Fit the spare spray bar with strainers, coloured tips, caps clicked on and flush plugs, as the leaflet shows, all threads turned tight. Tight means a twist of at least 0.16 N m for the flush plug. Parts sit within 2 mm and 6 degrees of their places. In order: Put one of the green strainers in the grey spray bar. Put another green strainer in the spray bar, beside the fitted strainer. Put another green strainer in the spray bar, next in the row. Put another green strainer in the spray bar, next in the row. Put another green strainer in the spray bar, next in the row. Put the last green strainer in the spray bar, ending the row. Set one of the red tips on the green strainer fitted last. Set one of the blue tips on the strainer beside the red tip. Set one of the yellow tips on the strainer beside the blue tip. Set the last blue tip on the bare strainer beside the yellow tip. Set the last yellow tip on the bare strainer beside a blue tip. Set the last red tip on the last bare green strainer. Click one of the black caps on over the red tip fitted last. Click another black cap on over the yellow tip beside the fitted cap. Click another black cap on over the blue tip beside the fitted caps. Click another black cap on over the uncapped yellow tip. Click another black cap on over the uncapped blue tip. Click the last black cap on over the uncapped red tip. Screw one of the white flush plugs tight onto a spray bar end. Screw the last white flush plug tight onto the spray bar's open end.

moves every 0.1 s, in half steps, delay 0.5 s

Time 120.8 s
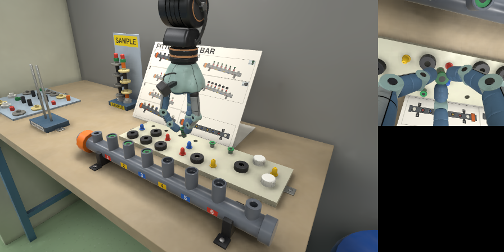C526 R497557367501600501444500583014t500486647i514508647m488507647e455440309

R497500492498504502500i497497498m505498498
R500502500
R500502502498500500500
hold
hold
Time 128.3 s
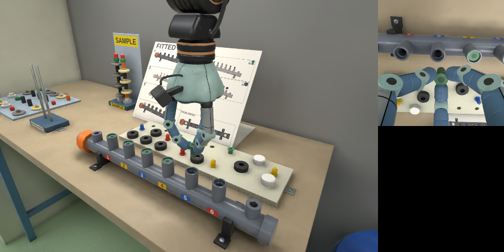C526 R504553340501600501458499591014t500485647i514507647m488507647e454434296

hold
R502514500500500502500
R502526500498500504500
R502530500
R502526500
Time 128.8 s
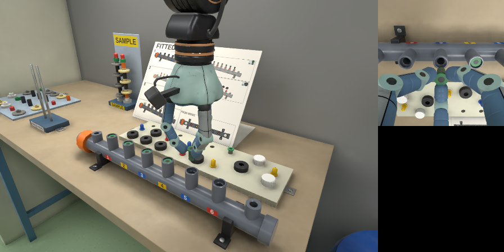C526 R503553339500600500459500591014t500485647i514507647m488507647e454433296

R500522500
R500518500
R500512500
R500510500t500503499i496499499m503498499
Rt500501500i499500500m501499500
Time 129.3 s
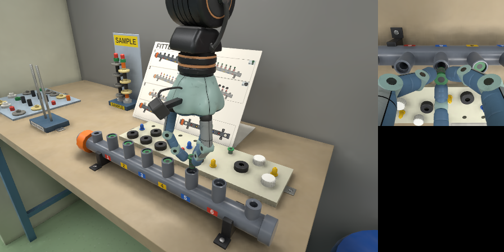C526 R504559339498600499459500591014t500485647i514507647m488507647e457436299

Rt500499500i501500500m499501500
Rt500497500i503501500m497501500
Rt500495499i504502499m496502499
Rt500496500
Rm497502500
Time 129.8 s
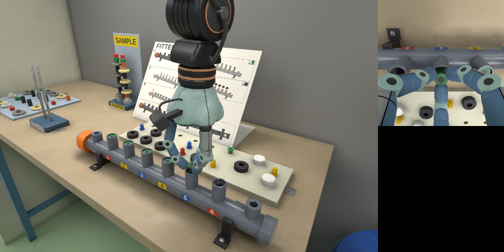C526 R504562339498600499459500591015t500485647i514508647m487508647e459437300

Rm498501500
hold
hold
R505484510
R514470523500498500500
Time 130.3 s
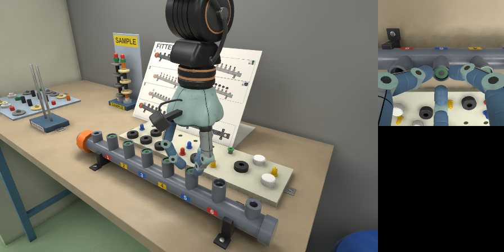C526 R504562339498600499459500591024t500480647i518510646m483510647e458437300

R533484549500490500500
R547508576500484500500t500499500m499500500
R555526591502482500500
R557534593502482498500t500499500i501501501m499501500
R557538591502482498500
R554538589502482498500
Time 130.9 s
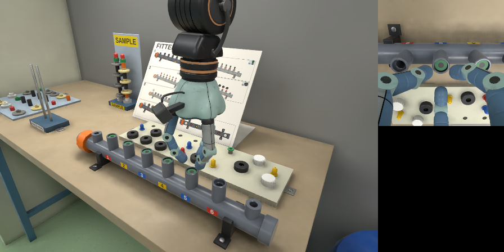C526 R506558342499600499458500591025t500479647i518510646m482510647e459438302

R554538585502482498500
R550536580504482498500
R538530563504482498500
R526520544502484498500
R514510523502490500500
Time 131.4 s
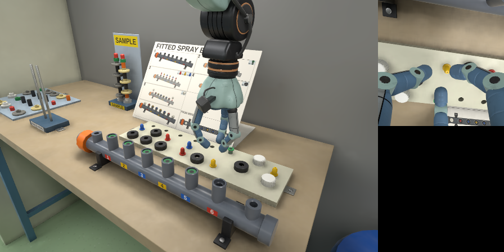C526 R521566366499600498443501582027t500478647i519511647m481511647e471457318

hold
hold
hold
R502516498
R502530498
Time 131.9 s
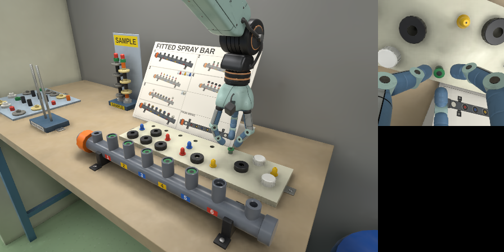C526 R531573383500600499431501572028t500478647i519511647m481511647e477474326

R500532500
R500524500
R500514500
hold
hold
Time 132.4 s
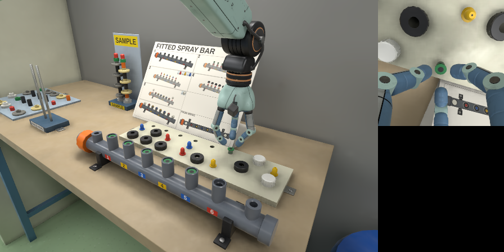C526 R531576383500600500430500572028t500478647i519511647m481511647e478476327

Rt500505500i494497500m505497500
hold
Rt500505500m505497500
Rt500505500i494497499m505497500
Rt500505500i494497500m505497500
Rt500501499i498499499m502499499
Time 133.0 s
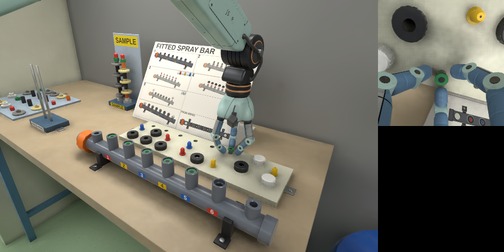C526 R531580383500600500430500572028t500479647i519511647m481511647e479477327

Rt500503498i495497497m505497497
Rm505497496
R500500500
Rm504498498
hold
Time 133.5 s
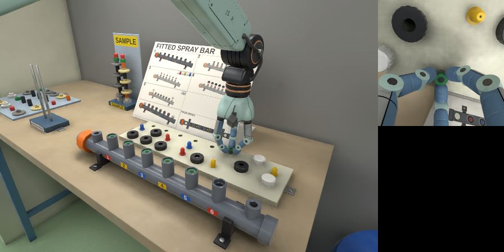C526 R531580383500600500430500572014t500485648i513508648m487508648e479477327

hold
R500482500
R500460496500502500500
R492444475500508500500
R485438449500514500500
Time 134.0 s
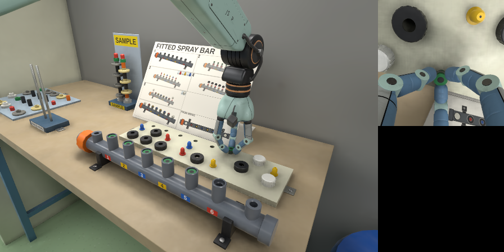C526 R531580383500600500430500572014t500485647i513507647m487508646e479477327

R479444426500514500500
R474456412500514500500
R471460404498516500500
R469462400498516500500
R471462402498514502500
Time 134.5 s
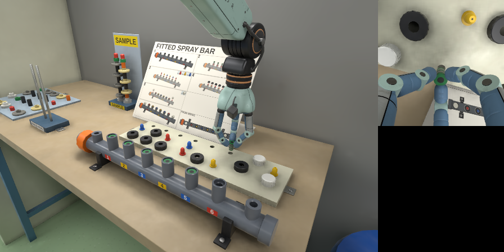C526 R530571379500600500433500575014t500485647i513507647m487508647e476466322

R471464400498514502500
R471470404498516502500
R474478410498516500500
R479488428498514500500
R483496449498514502500
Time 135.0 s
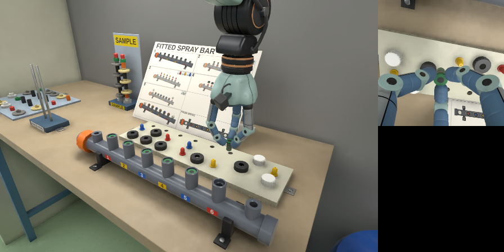C526 R523559355501600501445500583014t500485647i513507647m487508647e467446306

R492500475
R499500492
R500500500498500500500
R500500500
hold
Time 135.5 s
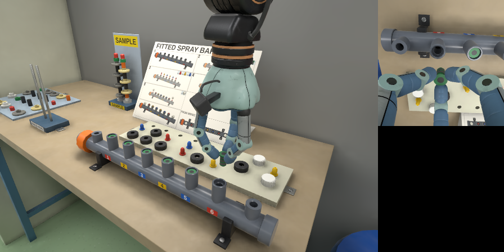C526 R516553332500600501457500590014t500485647i513507647m487508647e459435294

hold
hold
R500514500498500500500
R500526500496500500500m504497498
R500528500
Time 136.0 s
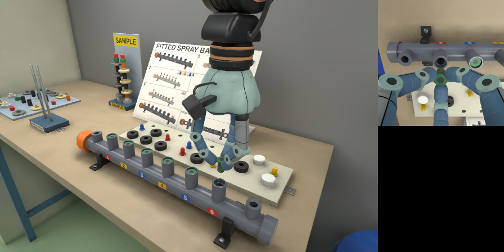C526 R516553330500600500459500591014t500485647i513507647m487508647e459435294

R500526500
R500522500
R500518500
R500512500
R500510500i497498499m503498499
Rt500501500i499499500m501499500
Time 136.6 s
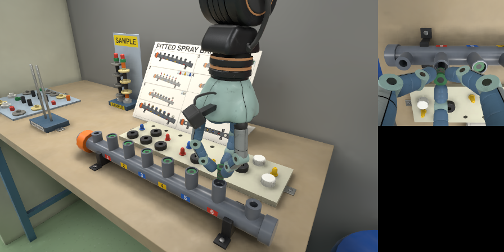C526 R516558330500600498459502591014t500485647i512507647m487507647e462437296

Rt500499500i501501500m499501500
Rt500497500i503502500m497502500
Rt500495500i504502500m496502500
Ri504502500
Rm498501500
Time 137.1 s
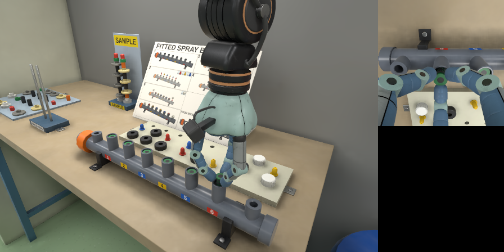C526 R516562330500600498459502591014t500485647i513507647m486507647e464439298

Ri502501499
hold
hold
hold
R497484506
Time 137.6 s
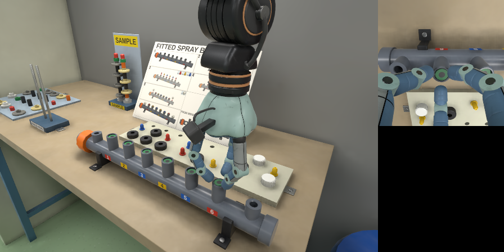C526 R516562330500600498459502591024t500480647i517510647m483510647e464439298

R494470519
R484480546500508500500
R477498572500516500500t500501499i499500500
R472514585500518500500
R472524589502518500500t500502499m502499499
